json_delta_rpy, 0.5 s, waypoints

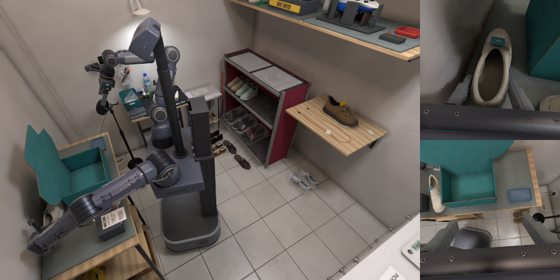R 338 -215 473, 48 13 -87, 27 -96 0, 110. L 674 240 60, 35 -74 -57, -91 -42 0, 58. Base. Camera -74 868 1094, -11 -70 -70, -98 19 -4

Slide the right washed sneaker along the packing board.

{"right": {"position": {"x": -0.2, "y": 0.4, "z": 0.0}}, "left": {"position": {"x": -43.1, "y": 83.9, "z": 0.0}, "rotation": {"roll": 0.0, "pitch": 0.0, "yaw": 0.1}, "grip": 0.38}, "base": {"forward": 0.0, "left": -0.2, "turn_left": 0.0}}
